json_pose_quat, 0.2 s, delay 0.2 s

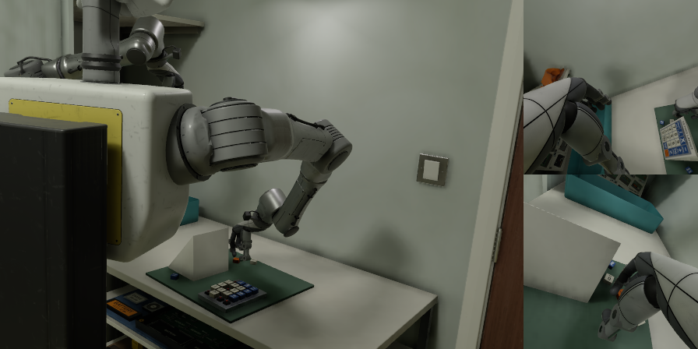R 697 -32 46, -14 10 -99, 62 79 -1, 13, tips 16 30 123, 18 72 124, 7 47 80, -11 43 72. L 591 160 493, 0 0 -100, -100 0 0, 104, tips 9 10 133, 25 -112 135, 6 -113 135, -11 -113 131. Base. Camera -667 -537 621, 93 30 -20, 32 -94 7
{"right": {"position": [0.697, -0.032, 0.046], "rotation": [0.082, -0.325, -0.942, -0.023], "gripper": 0.013, "thumb": [0.016, 0.030, 0.123], "index": [0.018, 0.072, 0.124], "middle": [0.007, 0.047, 0.080], "ring": [-0.011, 0.043, 0.072]}, "left": {"position": [0.591, 0.160, 0.493], "rotation": [0.000, -0.707, 0.707, 0.001], "gripper": 0.104, "thumb": [0.009, 0.010, 0.133], "index": [0.025, -0.112, 0.135], "middle": [0.006, -0.113, 0.135], "ring": [-0.011, -0.113, 0.131]}, "base": [0.000, 0.000, 0.000]}

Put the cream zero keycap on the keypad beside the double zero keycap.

{"right": {"position": [0.728, 0.027, 0.028], "rotation": [0.098, -0.351, -0.931, -0.037], "thumb": [0.016, 0.030, 0.122], "index": [0.018, 0.071, 0.124], "middle": [0.007, 0.047, 0.081]}, "left": {"rotation": [-0.001, -0.707, 0.707, 0.001]}}
